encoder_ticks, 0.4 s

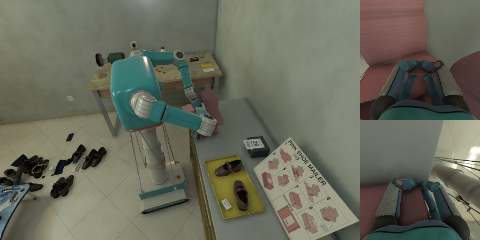R joints 62 29 -93 92 71 -74 -58, 344 -131 839, -13 -12 -98, -74 68 2, 9, tips 0 -14 122, 5 0 122, 0 8 122, -13 0 123. L joints 76 28 -105 98 49 -61 -34, 440 95 887, 36 1 -93, 69 67 28, 4, tips 0 9 123, 8 0 123, 0 -8 123, -8 0 123. Torso joints 583. Base. Camera 53 -998 1842, 14 73 -67, 97 -25 -6
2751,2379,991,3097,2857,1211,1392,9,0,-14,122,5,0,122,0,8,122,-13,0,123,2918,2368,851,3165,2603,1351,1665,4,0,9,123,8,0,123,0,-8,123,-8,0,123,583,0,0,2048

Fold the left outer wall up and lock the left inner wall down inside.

2738,2363,987,3056,2867,1222,1358,0,0,-14,122,3,0,121,0,7,121,-11,0,122,2917,2366,851,3159,2609,1356,1657,0,0,1,119,-3,0,116,0,4,116,3,0,116,582,0,0,2048
